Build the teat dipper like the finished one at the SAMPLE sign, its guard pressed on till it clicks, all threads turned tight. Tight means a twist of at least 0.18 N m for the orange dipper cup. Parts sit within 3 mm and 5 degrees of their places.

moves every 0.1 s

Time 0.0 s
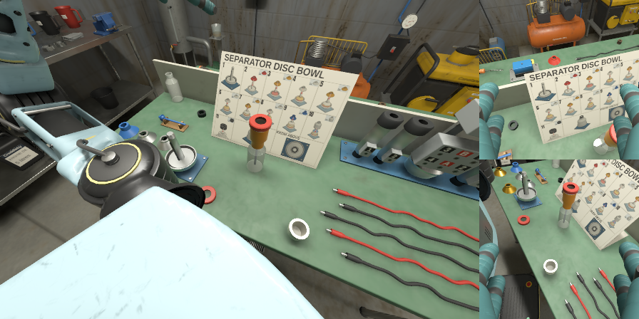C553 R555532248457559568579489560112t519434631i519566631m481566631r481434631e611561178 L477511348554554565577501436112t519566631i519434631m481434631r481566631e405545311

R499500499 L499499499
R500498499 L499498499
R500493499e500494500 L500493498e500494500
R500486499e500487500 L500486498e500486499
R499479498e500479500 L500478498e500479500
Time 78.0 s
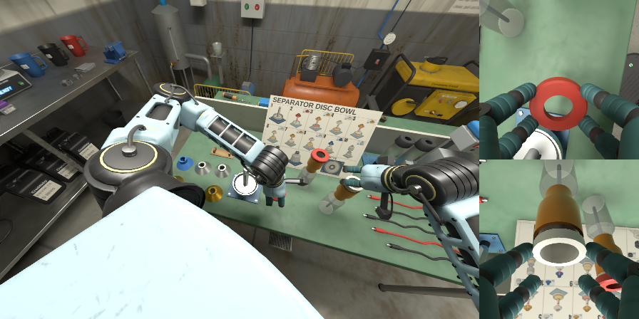C554 R587605308509585552401500517046t519469631i519532632m481528631r481472631e599585209 L532628307528595513485517403041t519528630i519471631m481471631r481528631e454565341

R500506499
hold
hold
R499500499
hold
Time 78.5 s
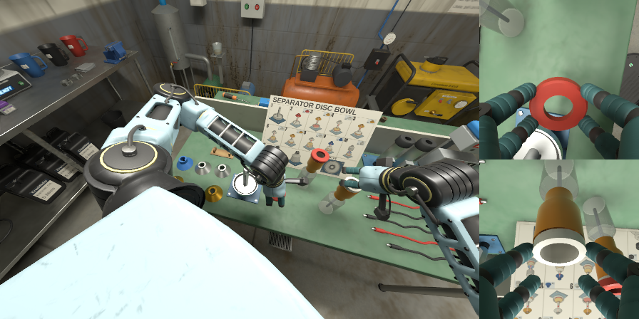C554 R587607308509585552401500517046t519469631i519532632m481528631r481472631e599586208 L532628307528595513485517403041t519528630i519471631m481471631r481528631e454565341

hold
Rt500501500i500498500
Rt500501500i500501500
Rt500498500i500502500m500502500r500498500
Rt500495500i500504500m500505500r500495500
Rt500489500i500510500m500512500r500487500
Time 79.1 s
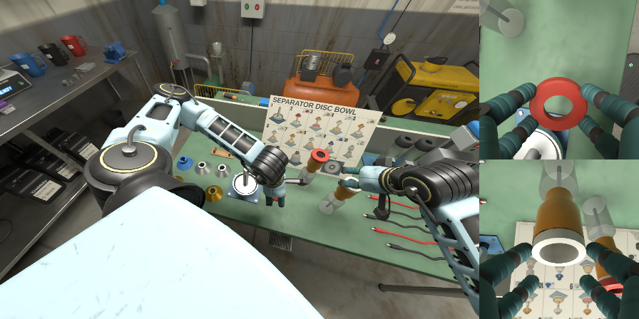C554 R587607308509585552401500517052t519466632i519534632m481530631r481470631e599586208 L532628307528595513485517403041t519528630i519471631m481471631r481528631e454565341

Ri500508499m500512500r500488500
Rt500494499
hold
hold
hold
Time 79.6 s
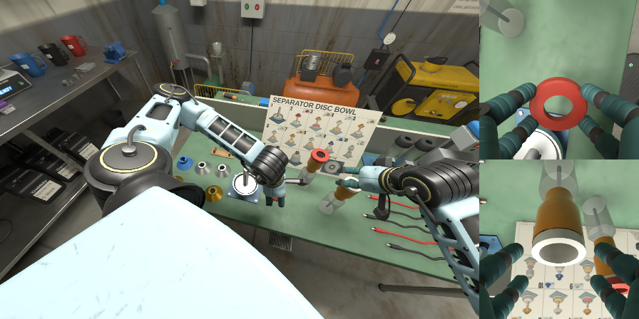C554 R587607308509585552401500517067t519458631i519541631m481541631r481460631e599586208 L532628307528595513485517403041t519528630i519471631m481471631r481528631e454565341

R500496498t500501500
R499492496
R499482491499500500500
R500469484497501500500
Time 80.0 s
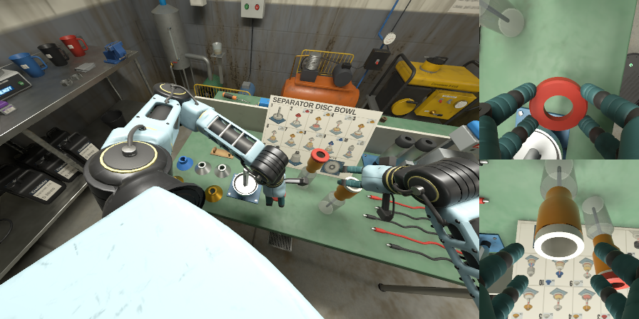C554 R587603306509585552402500517066t519459631i519542631m481541631r481459631e599585208 L532628307528595513485517403041t519528630i519471631m481471631r481528631e454565341

R503461472492502499500 L503493499
R507459458487503498500 L511482499499500501500
R511463445484503497500e520465486 L522469498
R513469437486503497500e526454468 L534460498498500502500e537485504
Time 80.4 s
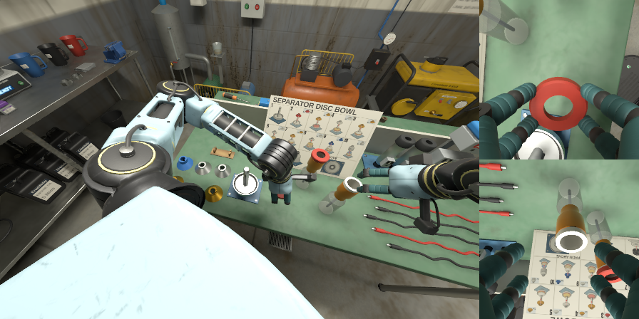C554 R589592294512590542402504520066t519459631i519542631m481541631r481459631e604577207 L536624307527595512485516402041t519528630i519471631m481471631r481528631e457564342

R515475431488503497500e525452453 L543456497498500503500
R516479428490503497500e519457443 L550456497498500502500
R515481429491503497500e511467442 L554458496497500502500
R513483432491503497500e504471445 L557462497497500502500
